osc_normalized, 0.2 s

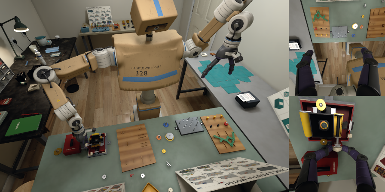R 325 -465 67, 12 -2 -99, 99 1 12, 21, tips 0 -18 145, 0 19 146. L 298 282 478, 0 0 -100, 0 -100 0, 126, tips 0 75 146, 0 -74 147. Base. Camera 773 -179 888, -69 13 -71, 20 98 -1

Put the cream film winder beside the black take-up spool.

[0.000, 0.000, 0.000, 0.000, 0.000, 0.000, 0.90, 0.000, -0.042, 0.027, 0.000, 0.056, 0.047, 0.000, 0.000, 0.000, 0.000, 0.000, 0.000, -1.00, 0.000, 0.000, 0.000, 0.000, 0.000, 0.000, 0.000, 0.000, 0.000]
